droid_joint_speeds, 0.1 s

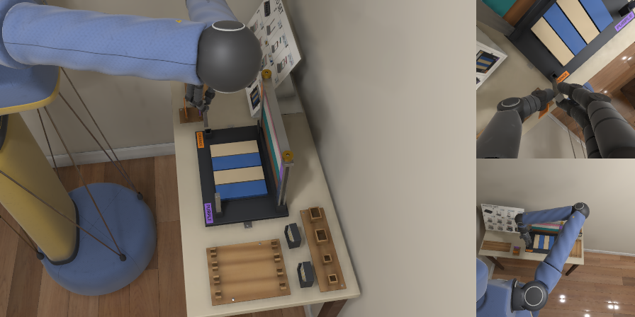R joints 98 32 -115 125 -71 -5 -39, 568 -121 1046, -4 -3 -100, -78 -63 5, 3, tips 0 -14 176, 15 11 178, -15 11 178. Torso joints 907. Base. Camera 456 -1074 2066, 13 57 -81, 97 -22 0

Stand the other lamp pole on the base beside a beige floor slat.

[0.01, 0.00, 0.01, 0.01, -0.01, 0.01, 0.00, 1.00, 0.000, 0.000, 0.000, 0.000, 0.000, 0.000, 0.000, 0.000, 0.000, -0.034, 0.000, 0.000, 0.00]
